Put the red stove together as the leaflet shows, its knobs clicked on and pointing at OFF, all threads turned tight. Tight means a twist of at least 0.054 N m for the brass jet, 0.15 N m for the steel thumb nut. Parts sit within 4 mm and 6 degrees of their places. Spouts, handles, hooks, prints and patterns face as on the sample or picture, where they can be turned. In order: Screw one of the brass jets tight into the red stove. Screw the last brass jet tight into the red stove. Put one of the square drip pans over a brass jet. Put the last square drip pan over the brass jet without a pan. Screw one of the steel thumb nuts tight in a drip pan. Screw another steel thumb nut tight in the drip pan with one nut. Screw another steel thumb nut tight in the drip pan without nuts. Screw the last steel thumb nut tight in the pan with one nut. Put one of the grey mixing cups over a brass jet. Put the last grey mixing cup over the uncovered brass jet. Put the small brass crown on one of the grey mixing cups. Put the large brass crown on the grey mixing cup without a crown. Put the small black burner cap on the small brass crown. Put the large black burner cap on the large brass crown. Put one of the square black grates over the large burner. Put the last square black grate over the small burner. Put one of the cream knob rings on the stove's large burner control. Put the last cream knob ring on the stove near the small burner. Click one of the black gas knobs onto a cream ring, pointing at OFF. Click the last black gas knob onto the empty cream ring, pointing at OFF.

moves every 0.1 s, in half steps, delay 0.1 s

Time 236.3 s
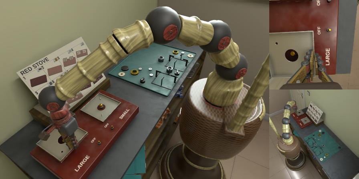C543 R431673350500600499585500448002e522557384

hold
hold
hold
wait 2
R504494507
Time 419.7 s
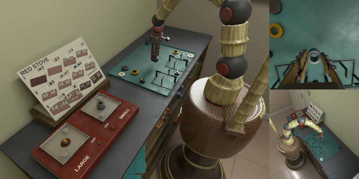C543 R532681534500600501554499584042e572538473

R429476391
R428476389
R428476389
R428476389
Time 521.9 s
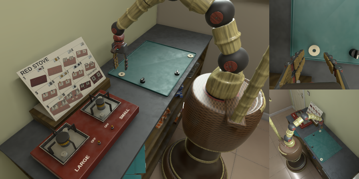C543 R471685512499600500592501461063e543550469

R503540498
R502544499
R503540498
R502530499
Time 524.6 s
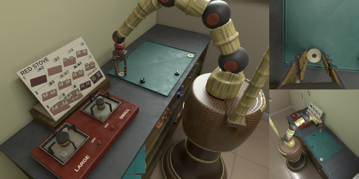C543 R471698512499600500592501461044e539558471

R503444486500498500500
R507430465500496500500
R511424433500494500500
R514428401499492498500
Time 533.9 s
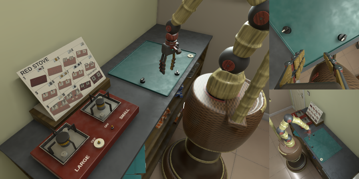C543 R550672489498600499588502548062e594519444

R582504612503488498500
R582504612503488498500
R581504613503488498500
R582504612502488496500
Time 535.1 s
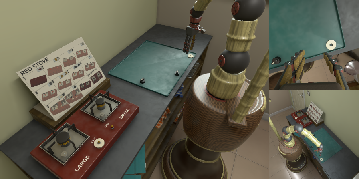C543 R601676559498600500573501569062e607532483

R552526569502492499500
R536530549502494499500
R520528525503496498500
R508518509
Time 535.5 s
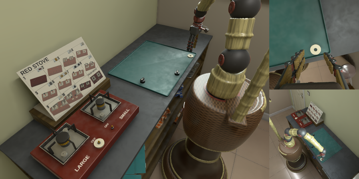C543 R610682572499600500569501573062e612540495

R501508502502498499500
hold
R502498499
hold
hold
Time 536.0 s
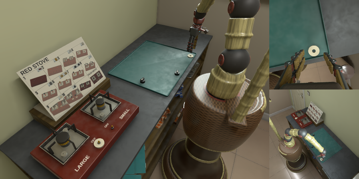C543 R611685573499600501568500573062e612542497

hold
R500496496
hold
R500496496
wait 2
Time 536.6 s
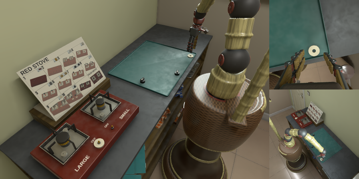C543 R611684573499600501568500573062e612542497

hold
R501512497
R501526497
R502540496
R502542499
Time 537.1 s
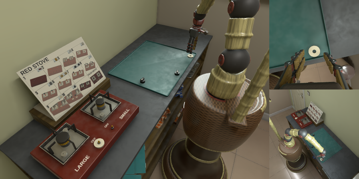C543 R611688573499600500568500573062e612543499

R502540496
R501532497
R501518497
R501510497
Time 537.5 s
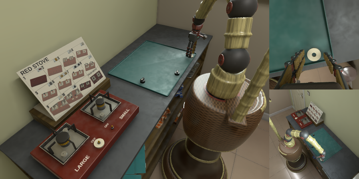C543 R611696573499600500568500573062e612548503

R501502497
hold
hold
R502496499500500500477
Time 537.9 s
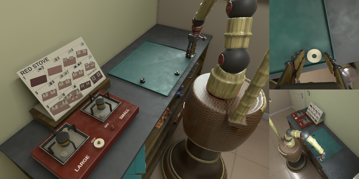C543 R611698573499600501568500573062e612549503

hold
hold
hold
hold
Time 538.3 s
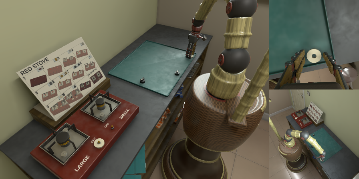C543 R611698573499600500568500573059e612549504

hold
hold
hold
hold
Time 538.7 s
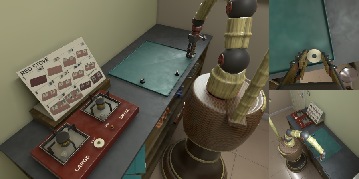C543 R611698573499600500568500573045e612549504

R501498497502500499493
R501498497502500499504
hold
hold
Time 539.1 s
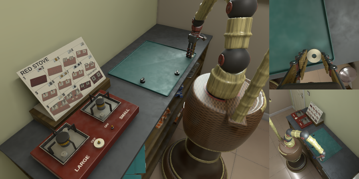C543 R611698573500600501568499573044e612549503

hold
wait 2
R501484497
R499466494
R490446483
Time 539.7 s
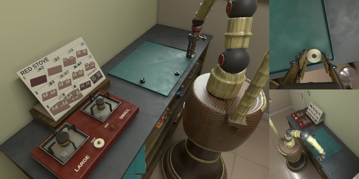C543 R611698573500600501568499573044e612549503

R479440464
R455446436
R434458409498500501500
R422472393
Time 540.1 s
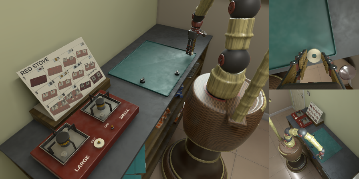C543 R606687566500600502568499573044e609540494

R421482391
R422486393
R422486393
R422486393
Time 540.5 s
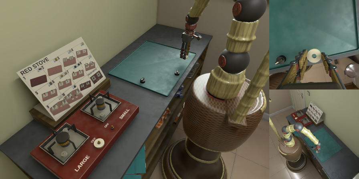C543 R589683544500600502568499573044e602531479

R421486391
R423488390
R421488391
R422486393497500502500
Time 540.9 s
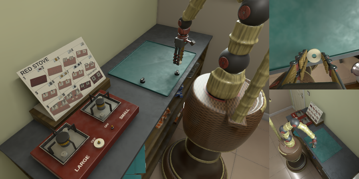C543 R572680521500600502568498573044e596525464

R422486393
R422486393
R420488392
R420488392
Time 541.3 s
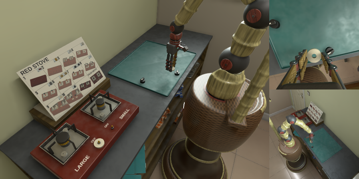C543 R555678498500600501568499573044e592522452

R420486392
R421486394
R421486394
R421488394
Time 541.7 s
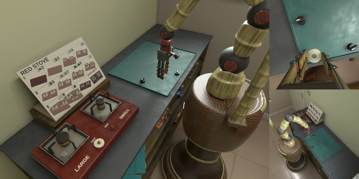C543 R539676476500600502568499573044e589521442

R421488394
R421486394
R418486393
R418486393
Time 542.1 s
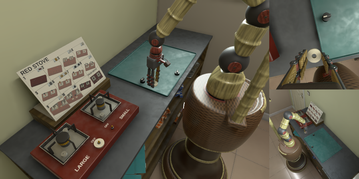C543 R522673453500600501568499573044e583521435

R419488395
R419488395
R421486394
R419486395
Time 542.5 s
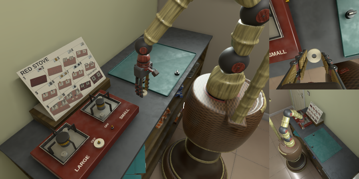C543 R505671431500600501568499573044e574523428

R421486394
R419488395
R419488395
R425492401
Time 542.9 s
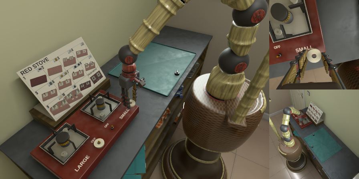C543 R488669408500600500568500573044e563527419

R429496407
R440504419
R450512435
R465522453
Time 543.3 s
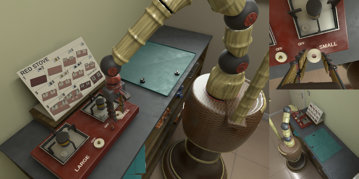C543 R473669388500600500568500573044e553533410

R477526469
R489522486
R498514497
R501504502
